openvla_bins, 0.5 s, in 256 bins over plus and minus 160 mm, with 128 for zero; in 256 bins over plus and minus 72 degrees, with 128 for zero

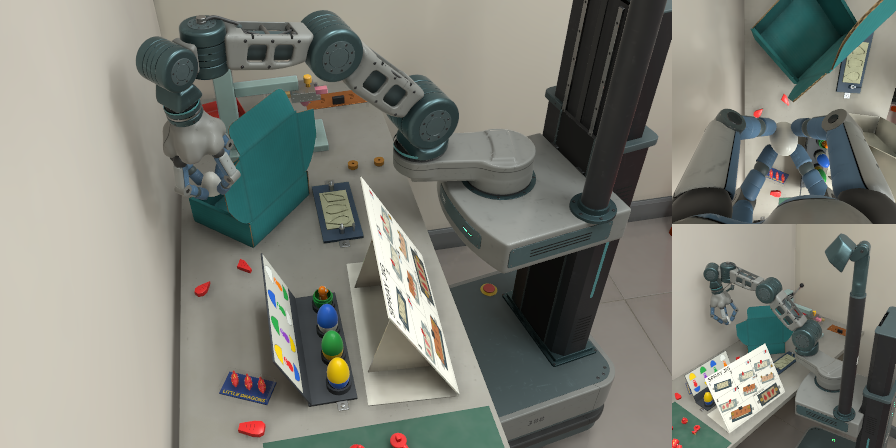R -225 -75 1255, 12 64 76, 85 32 -41, 32, tips 0 -27 155, 26 0 155, 0 24 155, -25 0 155. Base. Camera 1026, -4 -74 -67

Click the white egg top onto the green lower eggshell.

204 176 123 128 131 131 27 128 128 128 128 128 128 128 128 128 128 128 128 128 128 128
